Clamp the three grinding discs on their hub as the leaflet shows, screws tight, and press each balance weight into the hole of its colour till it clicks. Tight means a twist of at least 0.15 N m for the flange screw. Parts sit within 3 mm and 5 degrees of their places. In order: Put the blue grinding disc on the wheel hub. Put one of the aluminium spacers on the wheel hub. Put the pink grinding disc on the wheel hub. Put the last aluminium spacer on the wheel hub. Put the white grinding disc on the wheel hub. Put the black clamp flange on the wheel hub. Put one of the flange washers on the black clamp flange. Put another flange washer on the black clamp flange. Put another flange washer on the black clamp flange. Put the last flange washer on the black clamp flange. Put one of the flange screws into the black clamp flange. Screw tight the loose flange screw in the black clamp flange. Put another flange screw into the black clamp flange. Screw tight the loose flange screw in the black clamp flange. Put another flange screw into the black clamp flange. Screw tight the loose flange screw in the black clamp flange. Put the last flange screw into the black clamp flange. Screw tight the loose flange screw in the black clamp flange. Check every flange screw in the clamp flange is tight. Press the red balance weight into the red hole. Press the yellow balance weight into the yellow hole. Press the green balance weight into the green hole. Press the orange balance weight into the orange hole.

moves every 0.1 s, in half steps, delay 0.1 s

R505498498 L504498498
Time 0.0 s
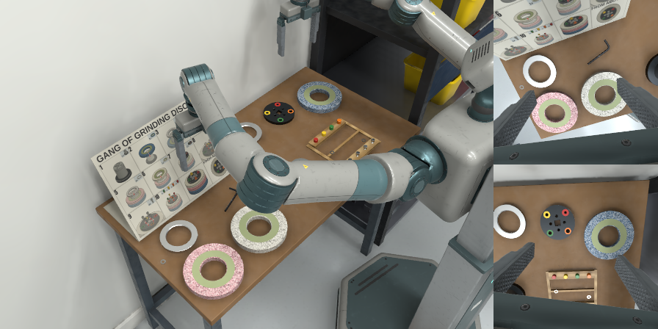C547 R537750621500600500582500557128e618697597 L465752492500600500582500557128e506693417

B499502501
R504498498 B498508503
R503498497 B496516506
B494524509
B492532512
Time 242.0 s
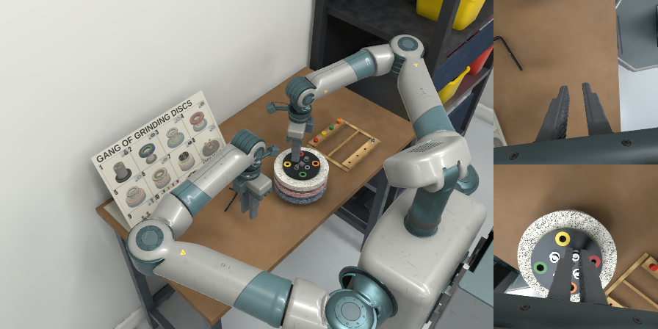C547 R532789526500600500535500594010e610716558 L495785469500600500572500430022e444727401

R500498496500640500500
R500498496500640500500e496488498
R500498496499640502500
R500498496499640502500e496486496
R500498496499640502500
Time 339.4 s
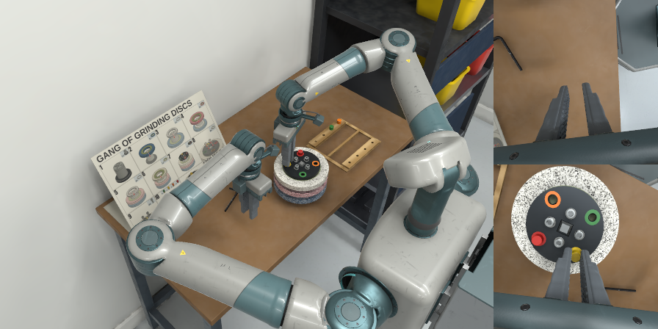C547 R525789521500600500451500413014e602709555 L495785468500600500572500430022e444727401

R501504498
R501506498
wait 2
R501508498
R501512498
R501516498
R501520498
R501520498
R501520498
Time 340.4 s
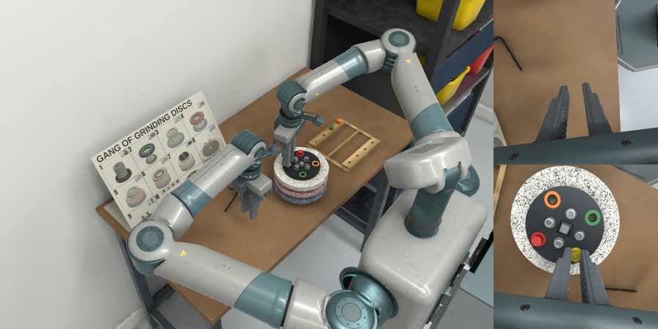C547 R525789521500600500451500413014e602709556 L495785468500600500572500430022e444727401

hold
R501518498
R501510498
R501502498
R501496498
R501492498
R501490498
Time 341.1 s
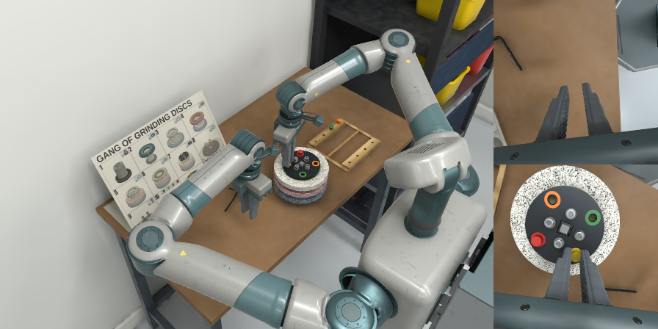C547 R525790521500600500451500413014e602710556 L494785469500600500572500430022e444727401

hold
hold
R502498496
hold
hold
hold
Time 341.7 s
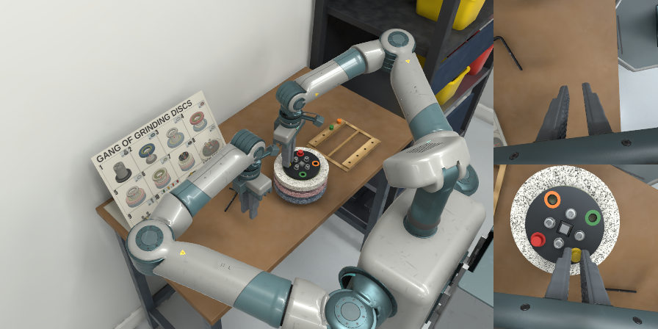C547 R525790521500600500451500413014e602710556 L495785469500600500572500430022e444727401

R501498498
hold
hold
hold
R501498498500500500512
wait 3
R502496496
R500486496
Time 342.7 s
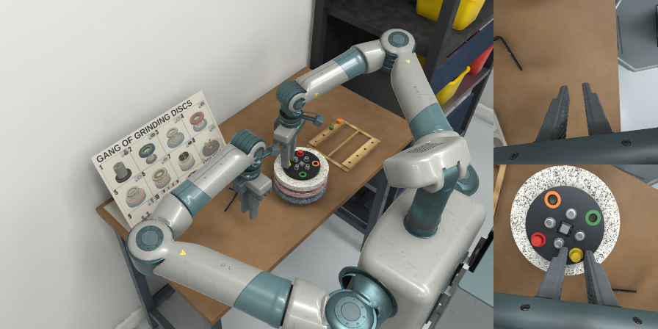C547 R525790522500600500451500413026e602710556 L495785469500600500572500430022e444727401

R499476497
R499472497
R501478498
R501486498
hold
